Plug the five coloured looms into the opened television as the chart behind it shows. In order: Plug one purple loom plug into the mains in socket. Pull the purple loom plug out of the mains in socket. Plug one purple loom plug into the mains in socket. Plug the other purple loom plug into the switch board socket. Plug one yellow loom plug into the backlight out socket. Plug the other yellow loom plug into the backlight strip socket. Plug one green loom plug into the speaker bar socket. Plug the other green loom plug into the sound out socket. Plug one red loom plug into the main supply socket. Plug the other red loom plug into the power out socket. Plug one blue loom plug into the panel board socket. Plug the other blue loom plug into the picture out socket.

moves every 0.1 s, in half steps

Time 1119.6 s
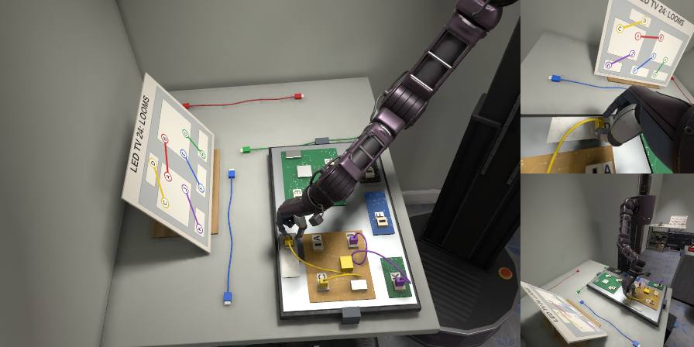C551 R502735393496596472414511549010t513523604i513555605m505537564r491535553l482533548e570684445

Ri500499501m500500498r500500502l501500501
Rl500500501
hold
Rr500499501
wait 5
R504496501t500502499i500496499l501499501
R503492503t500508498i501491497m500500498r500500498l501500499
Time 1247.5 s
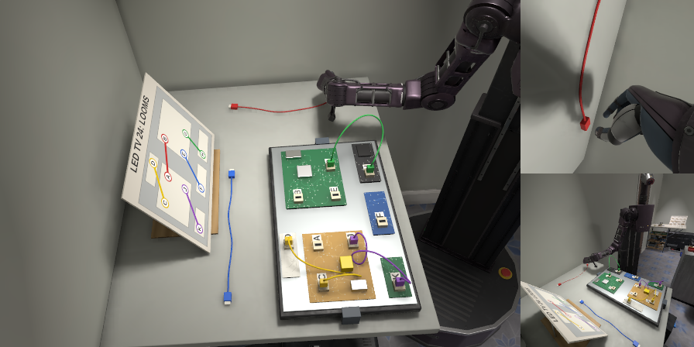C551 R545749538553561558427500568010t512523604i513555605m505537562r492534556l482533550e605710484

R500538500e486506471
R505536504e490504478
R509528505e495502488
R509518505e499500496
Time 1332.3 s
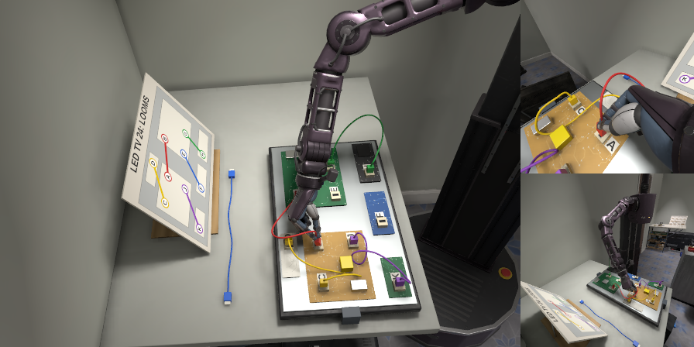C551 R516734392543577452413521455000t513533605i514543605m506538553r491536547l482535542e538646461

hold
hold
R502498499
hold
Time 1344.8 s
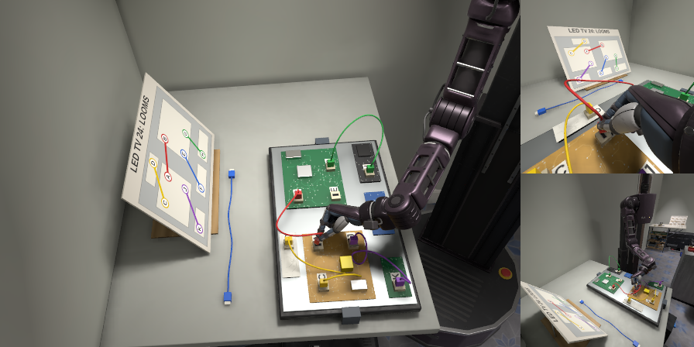C551 R520734392441574467444492582000t513533605i514543605m506538553r491536547l481535543e598691440

R505504489
R504504495501500498500
R499504502499494498500
R498500508497488495500
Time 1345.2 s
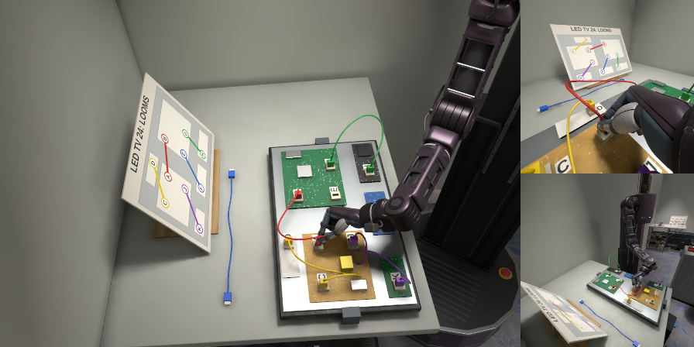C551 R520735391443574466442492581000t513533605i514543605m506538553r491536547l481535543e598690439

R497500510495484494500
R495502509495484494500t501514495i503486495
R494502507495484494500t501516494i503484493
R496502505497484495500t501518493i503482492
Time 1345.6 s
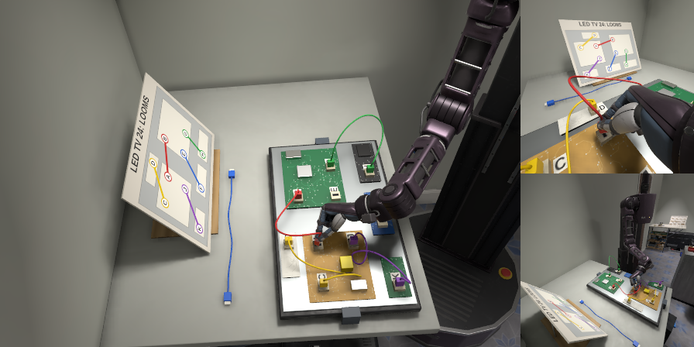C551 R519735392450575457433497574000t513534605i514543606m506538553r491536547l481535543e598692445

Rt502520492i504480491
R499502502t502521491i504478490
Rt502522490i504477489
hold
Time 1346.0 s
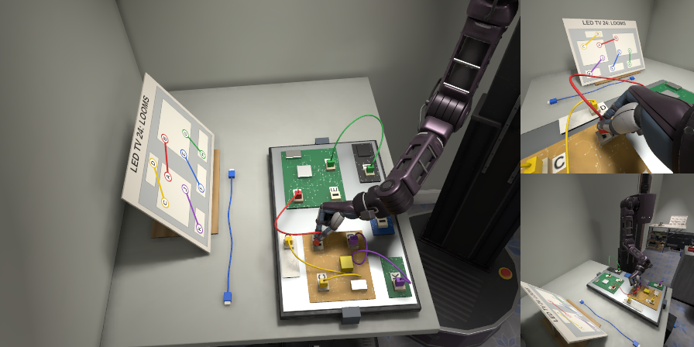C551 R519735392452576456431498572000t513533605i514543605m506538553r491536547l481535543e598692448

hold
Rt502523490
R502502501500498500500
R502504501504496499500
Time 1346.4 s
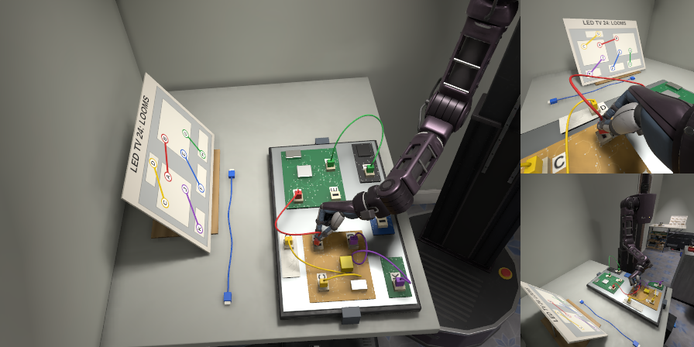C551 R519735392452576455430498571000t513533605i514543605m506538553r491536547l481535543e598693448

R502504501506496500500
R500504500506496500500
R500506500506496502500
R501506498508496502500
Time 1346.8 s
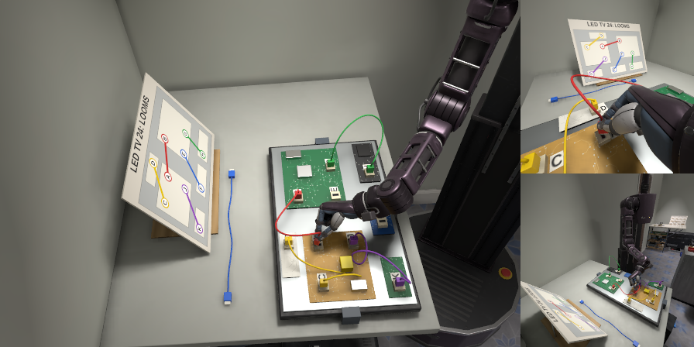C551 R519735393453577457428494569000t513533605i514543605m506538553r491536547l481535543e597693448

R500508500508496500500
R500508500506496500500
R500508500504496499500
hold
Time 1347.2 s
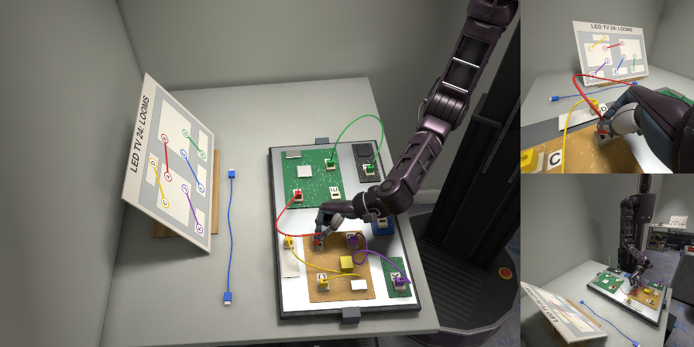C551 R519735392454578458426492566000t513533605i514543605m506538553r491536547l481535543e597692449

hold
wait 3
R502510501
hold
R502512501
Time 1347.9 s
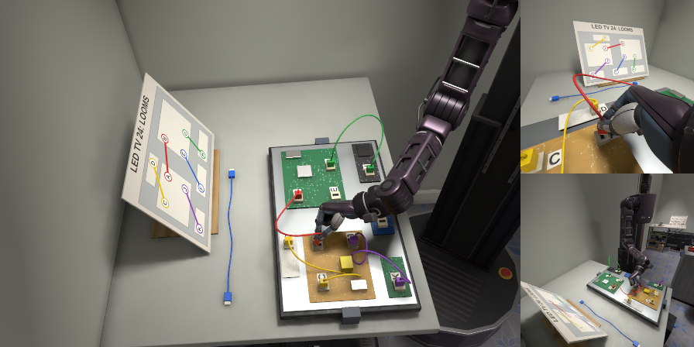C551 R519735393454578458426492566000t513533605i514543605m506538553r491536547l481535543e597692449

hold
R500514500
hold
hold
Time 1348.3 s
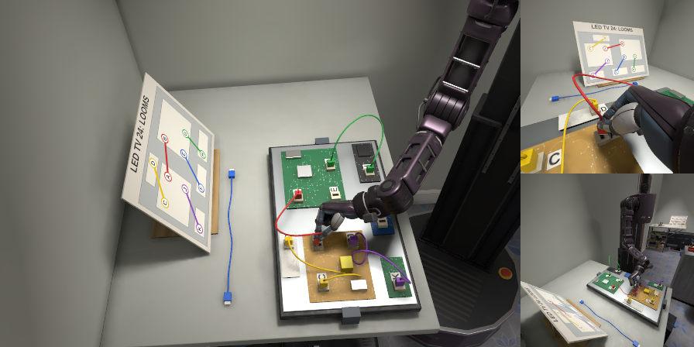C551 R519735393453578458426491566000t513533605i514543605m506538553r491536547l481535543e597692449

hold
hold
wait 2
R502514499502510499500
R503514497502522499500
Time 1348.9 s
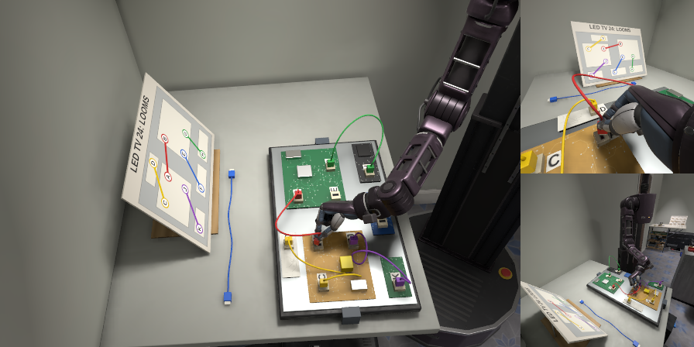C551 R519735393451578460429491569000t513533605i514543605m506538553r491536547l481535543e597692448

R504514495502528499500
R504514495501532496500
R503514497501534496500
R504514495501534498500e479480452
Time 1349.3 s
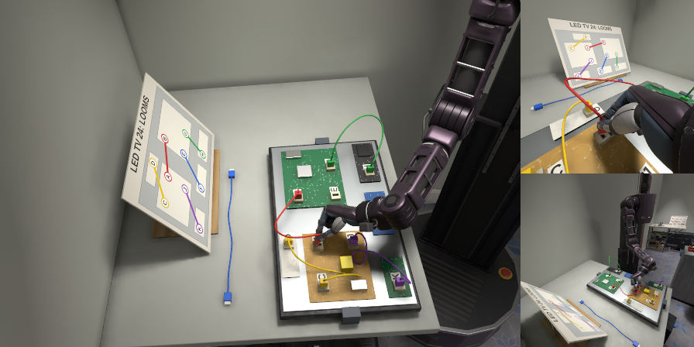C551 R520735392444578472445491583000t513533605i514543605m506538553r491536547l481535543e597690438

R502514494502532499500e471478458
R501514498502532499500e472476456
R501514498501530496500e481474452
R502514499501526496500t502522491i504479490e490474451
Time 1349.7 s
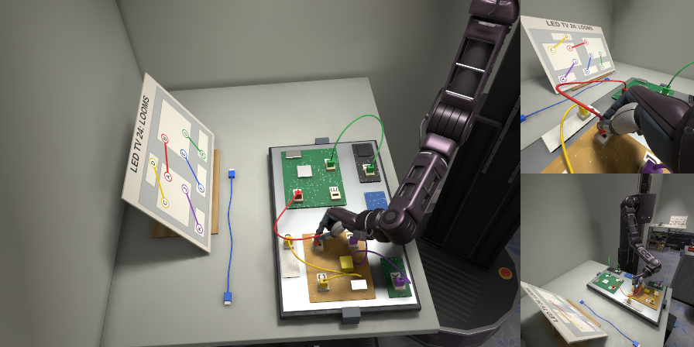C551 R519735392439578484464491593000t513533605i514543605m506538553r491536547l481535543e592686430

R502514499501518496500t501518493i503483492e496480463
Rt500515495i502486494m500500501r500500501l501499501e497490482
Rt500511496i502489496m500499502r500499502l501499502
R501512502501500498500m500499503r500499503l501499503
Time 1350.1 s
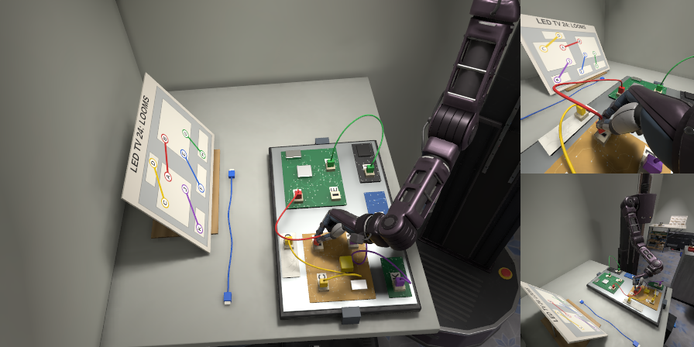C551 R520736391439578487469491595000t515533605i516543606m506537554r491535548l482534544e592683425

Rm500499503r500499503
hold
Rm500500502
Rr500500501l500499501
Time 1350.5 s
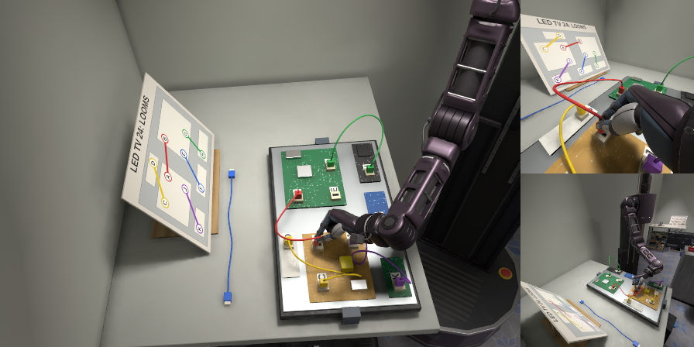C551 R520736391439578487469491595000t515533605i516542605m506537557r492535551l482534546e592683425

hold
hold
hold
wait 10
R501506502t499513495i500488495
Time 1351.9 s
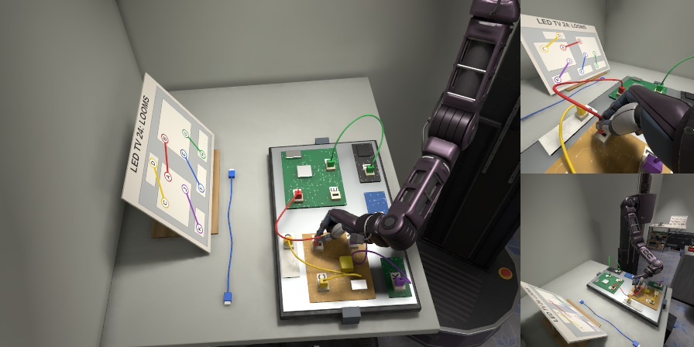C551 R520736391439578487469491595000t515533605i516542605m506537558r492535551l482533547e592683425

R499502502501500496500t499514495i500487495m500500499r500500499l501501499
R497500503501490490500
R493496504501478482500i501488495e501516532
R492494506503472478500t499516495i500487495m500500499
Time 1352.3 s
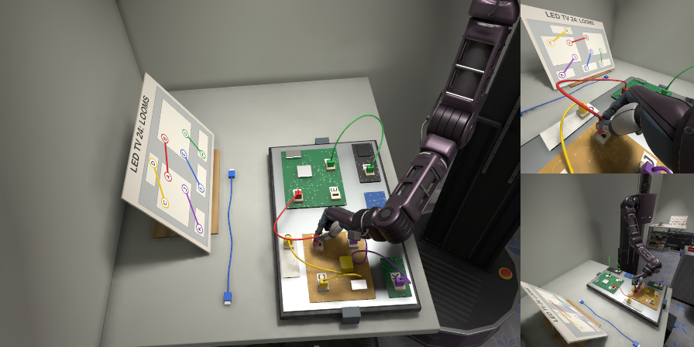C551 R519735392448583482459493591000t514532605i515542605m506537557r492535550l482534546e593685428

R493494504502474480500i501486494
R496496501502484488500t500518493i502484493m500500499r500501499l500500499
Rm500500498r500501498
Rt500512496i502488496l500500498
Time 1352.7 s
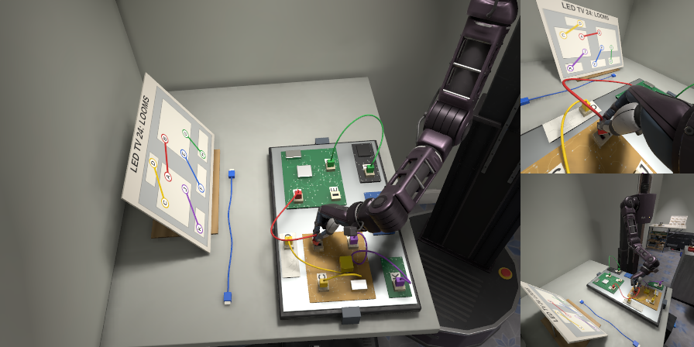C551 R518735392456587479450496586000t513533605i514542605m506537555r492535549l482534545e592687432

Rm500500498r500501498
Rm500501498l500501499
Rl500501499
hold
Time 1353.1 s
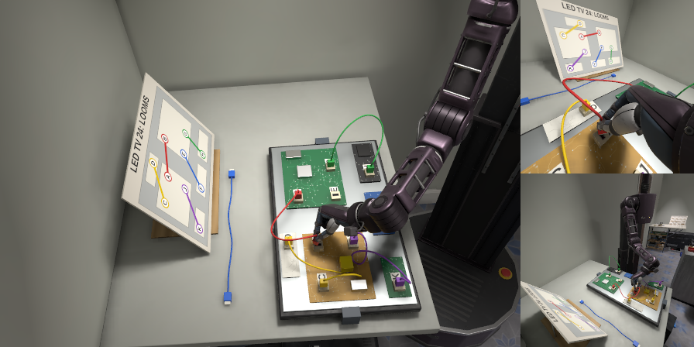C551 R518735392456587479450496587000t513533605i514542605m506538553r492536548l482535543e592687432

hold
hold
R504500501501500498500
R504502501r500500499
R504506499499500498500
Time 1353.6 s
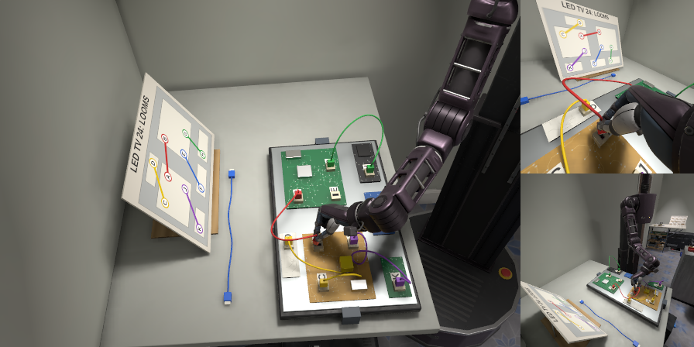C551 R518735392457588479450496587000t513533605i514542605m506538553r492536548l482535543e592687432

R502506499491500495500
R502504501483500493500t501515495i503486495
R501504504478500491500t501517494i503485494
R501504504478500489500t501519493i503483492
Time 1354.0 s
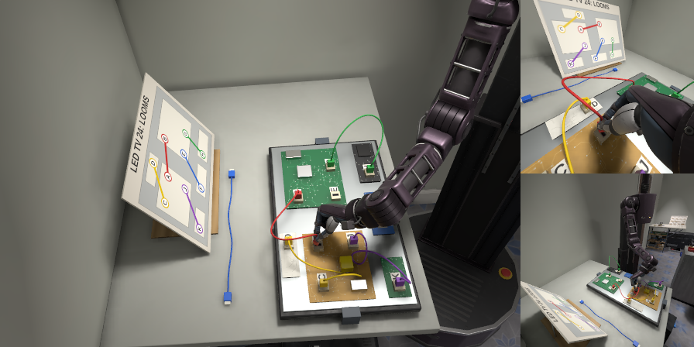C551 R518735392460587470450507586000t513533605i514543605m506538553r492536547l482535543e593688434

R501506504478500489500t502520492i504481491
R501506502478500489500t502522491i504479490
R501506502478500489500t502523490i504478489
R504506501476500489500
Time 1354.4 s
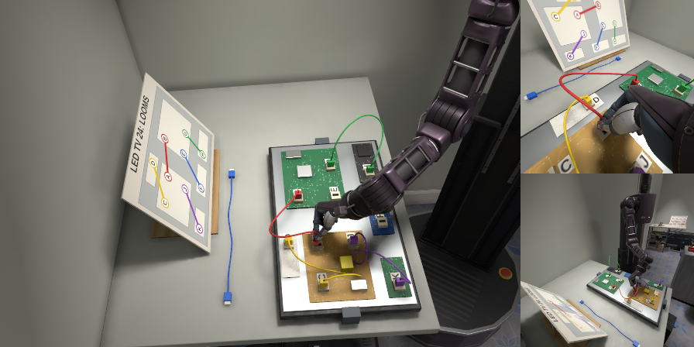C551 R518735392466584457451524584000t513533605i514543605m506538553r492536547l482535543e595689437

R502508501476500489500
R501508502478502489500e499506518
R501508502478502489500i504478489
R502508501480500490500
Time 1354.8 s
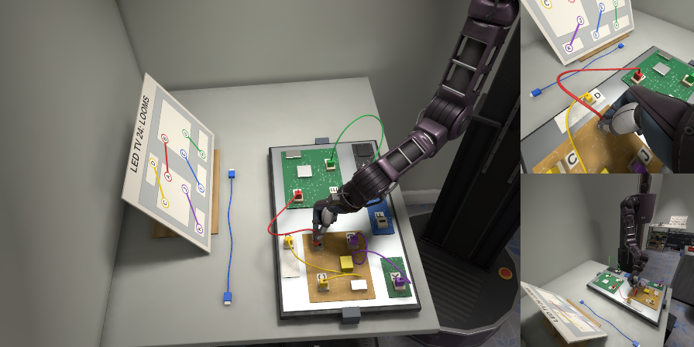C551 R518735392471578444454541579000t513533605i514543605m506538553r492536547l482535543e595690440

R502508501486500492500
R504508499495500496500
hold
hold
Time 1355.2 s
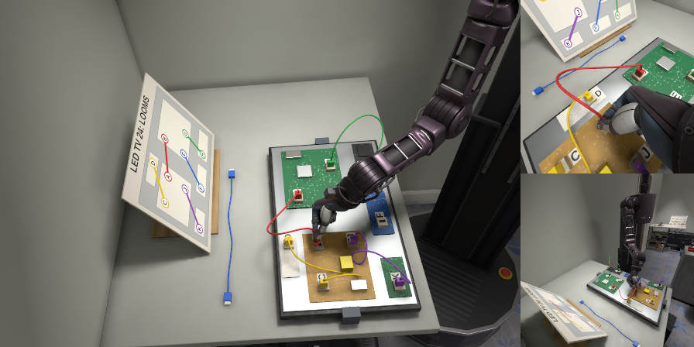C551 R518735392473575439456547577000t513533605i514543605m506538553r492536547l482535543e595690441

hold
R505506497501506498500
R507506498501514498500
R507504496501518498500e501496490
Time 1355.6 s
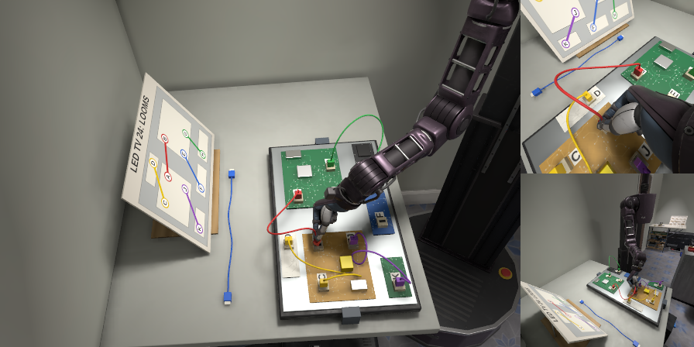C551 R518735392471575440459547578000t513533605i514543605m506538553r492536547l482535543e595690440

R507504496501520498500
R506504495500522500500e494496492
R506504495500522500500
R505504497500522500500e492496491
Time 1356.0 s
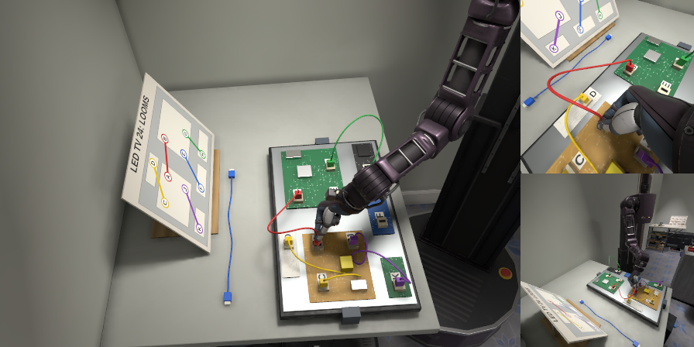C551 R519735392463575445471547583000t513533605i514543605m506538553r492536547l482535543e595689438

R505504497501520498500
R505504497501520498500
R503504497500518500500e492496491
R503504497
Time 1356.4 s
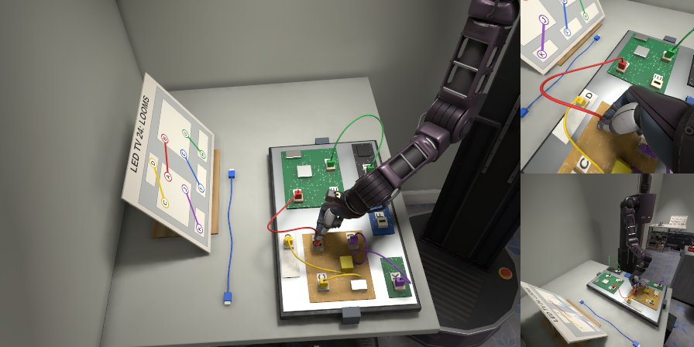C551 R519735392456575451483547587000t513533605i514543605m506538553r492536547l482535543e594688436

hold
hold
hold
hold
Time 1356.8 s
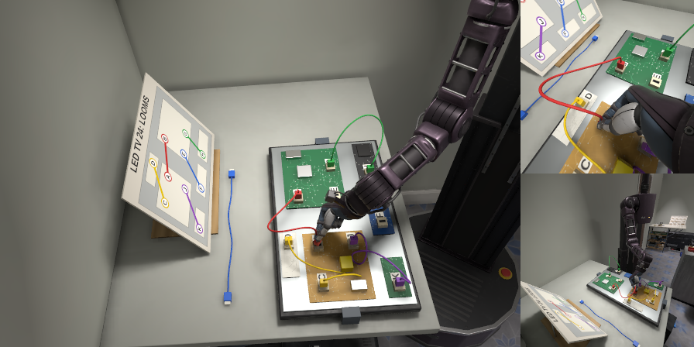C551 R519735392455575451484547587000t513533605i514543605m506538553r492536547l482535543e593688436

R502504501508492502500
R502504501515484505500
R502504501517480505500e504502501
R502504501517478507500
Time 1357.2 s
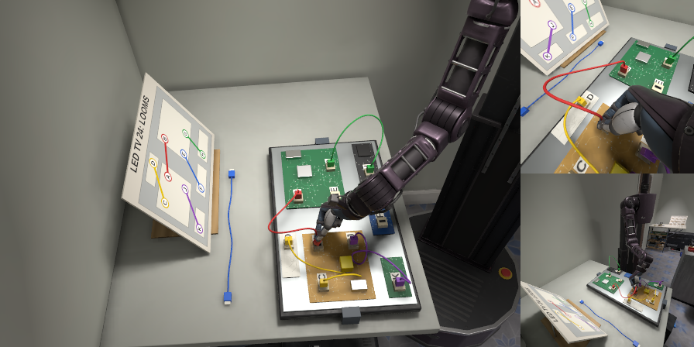C551 R519735392457577453475539588000t513533605i514543605m506538553r492536547l482535543e593689437

R502504501519478508500e508502502
R500504500519478508500
R500504500519478508500
R502504501519478508500
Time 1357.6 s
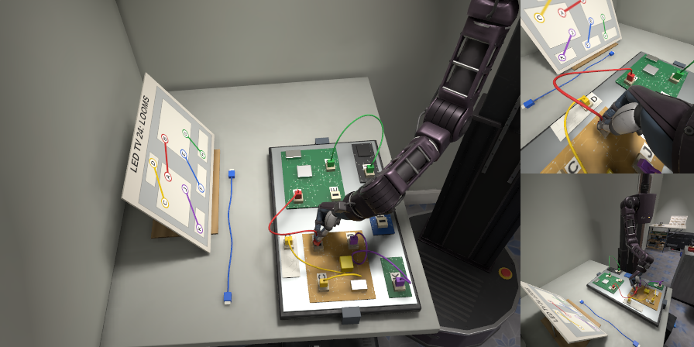C551 R518735392459581457457525587000t513534605i514543605m506538553r492536547l482535543e594689438

R502504501519478508500
R502504501517478505500
R502504501519476506500
R502504501519476508500
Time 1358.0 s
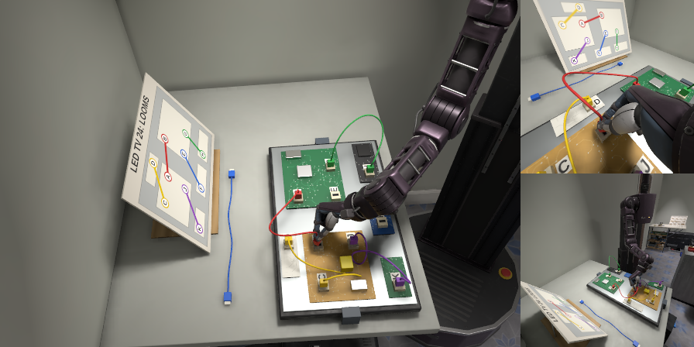C551 R518735392462584461445514582000t513534605i514543605m506538553r492536547l482535543e593690440

R502504501517474505500
R502502501515472500500
R500502500515470498500
R499502502515470500500
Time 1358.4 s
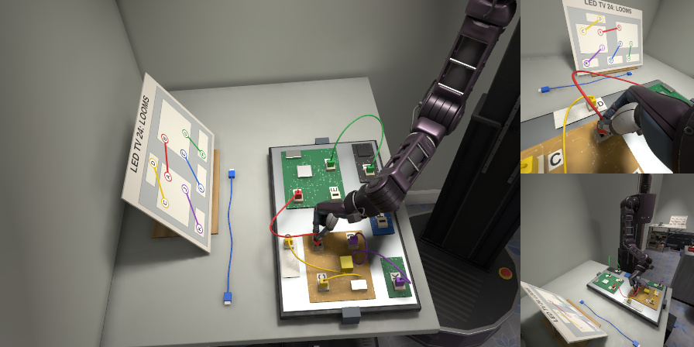C551 R518735392467587463430504571000t513534605i514543605m506538553r492536547l482535543e592691444

R500504500515470500500
R500504500515470500500
R501502498515468500500
R500502500517468499500
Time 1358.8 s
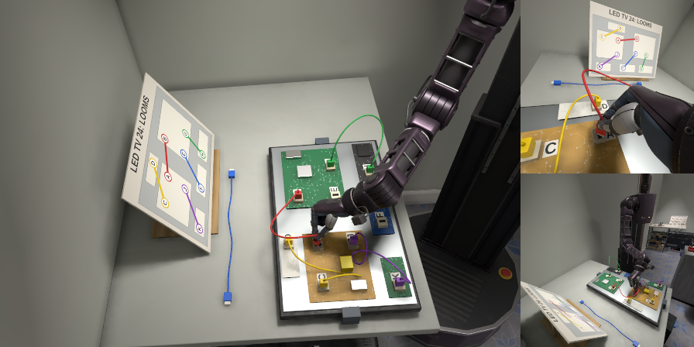C551 R518735392474590465417497555000t513534605i514543605m506538553r492536547l482535543e590691449

R500502500517468499500
R500504500515470500500
R502504501515470500500
R502504501515468498500
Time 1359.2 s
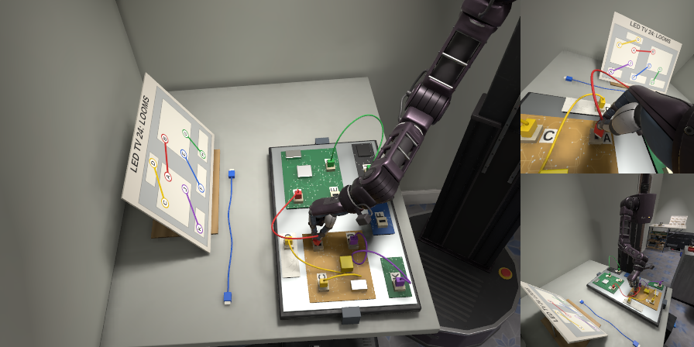C551 R518735392481594470407493536000t513534605i514543605m506538553r492536547l482535543e586690453

R500504500515468498500e492500514
R500504500515470500500
R501504498516470501500
R500504500515472500500
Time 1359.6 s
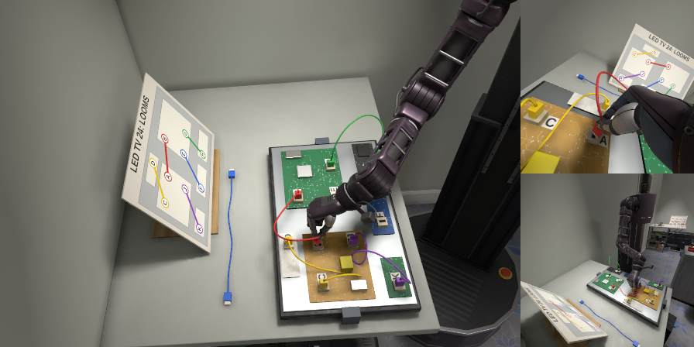C551 R518735392487596477401490514000t513534605i514543605m506538553r492536547l482535543e584690456

R500504500511480499500
hold
hold
hold
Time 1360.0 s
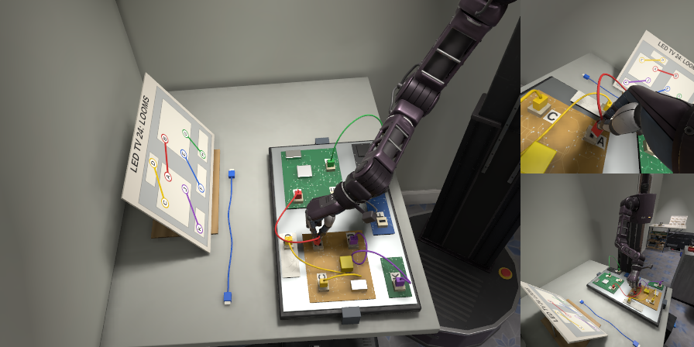C551 R518735392489597480401490505000t513534605i514543605m506538553r492536547l482535543e582689458

hold
hold
hold
Ri504480490m499500504
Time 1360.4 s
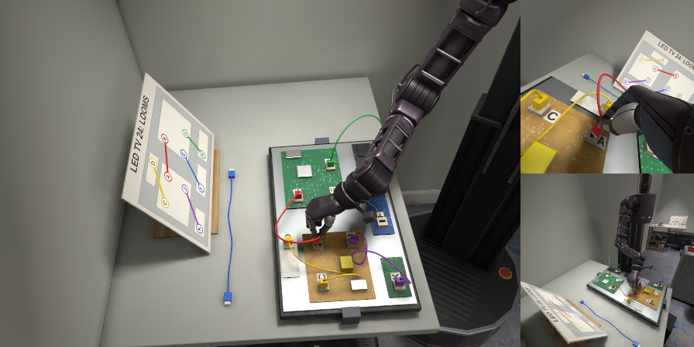C551 R518735392489597480401490505000t513534605i514543605m506538553r492536547l482535543e582689458

hold
hold
Rm500500504
Rm500500504
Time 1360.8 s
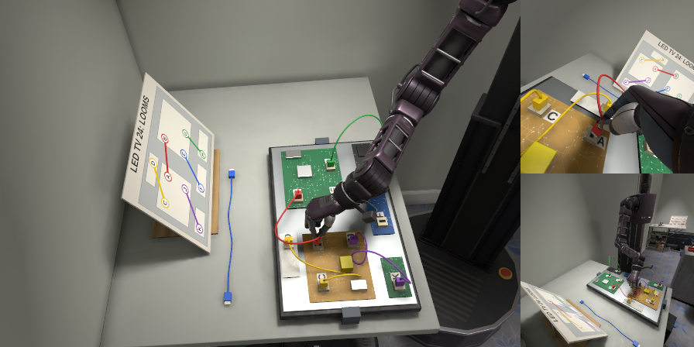C551 R518735392489597480401490505000t513534605i514543605m505538557r492536547l482535543e582689458

Rm500501504
Rm500501504
Rm500501504
Rm500501504
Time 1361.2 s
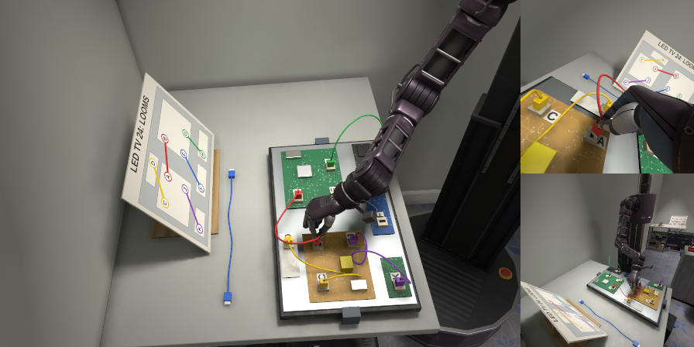C551 R518735392489597480401490505000t513534605i514543605m505538563r492536547l482535543e582689458

Rm500501504
Rm500502504
Rm500502504
Rm500502504
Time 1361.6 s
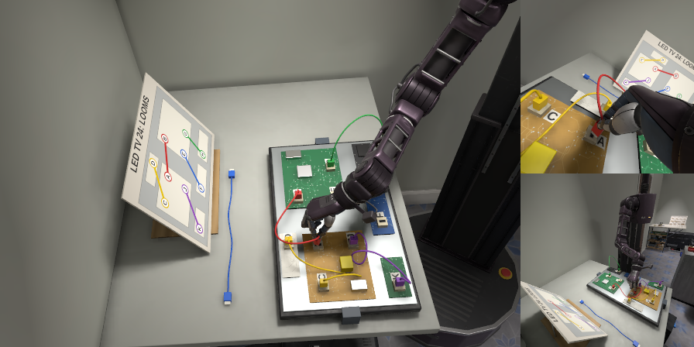C551 R518735392489597480401490505000t513534605i514543605m505540568r492536547l482535543e582689458

Rm500496500
Rm500501503
Rm499502504
Rm499502505
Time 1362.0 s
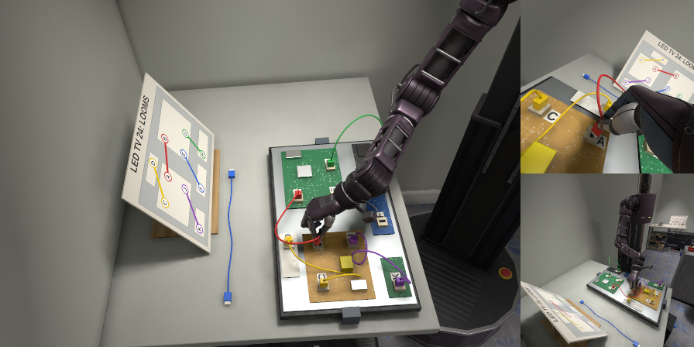C551 R518735392489597480401490505000t513534605i514543605m505540571r492536547l482535543e582689458

Rm500503504
Rm500503504
Rm500503504
Rm500503504
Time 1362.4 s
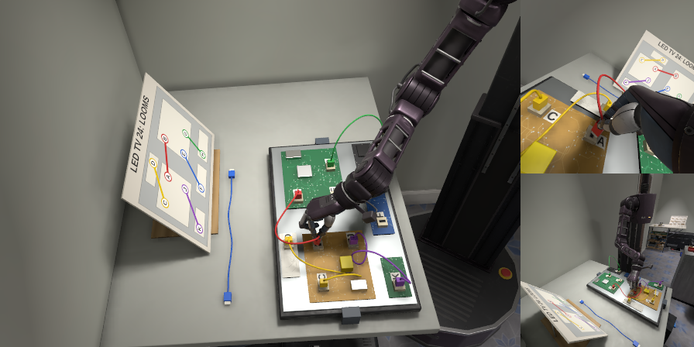C551 R518735392489597480401490505000t513534605i514543605m504544576r492536547l482535543e582689458

Rm501504504
Rm501504504
Rm500503504
hold
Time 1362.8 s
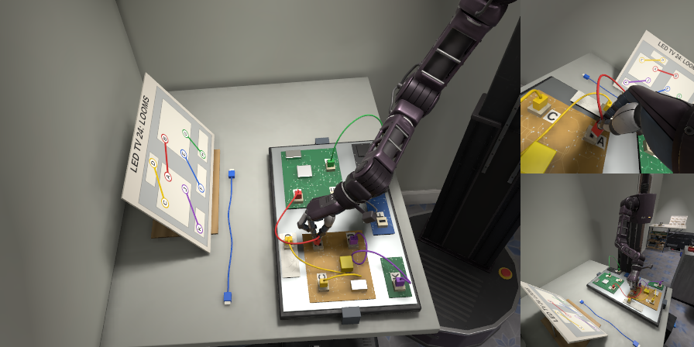C551 R518735392489597480401490505000t513534605i514543605m505548581r492536547l482535543e582689458

Rm500501503
Rm500496501
Rm500497501
Rm500502503
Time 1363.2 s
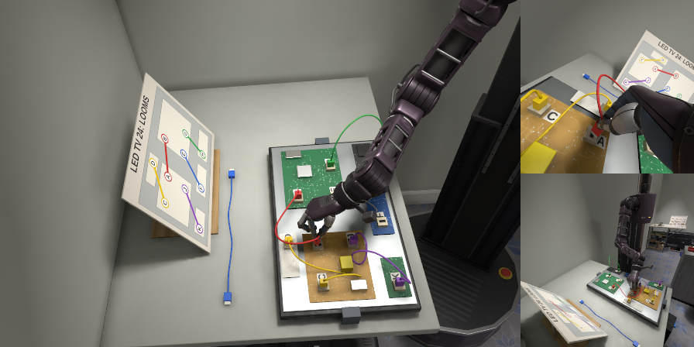C551 R518735392489597480401490505000t513534605i514543605m505546583r492536547l482535543e582689458

Rm500504504
hold
Rm499502503
hold
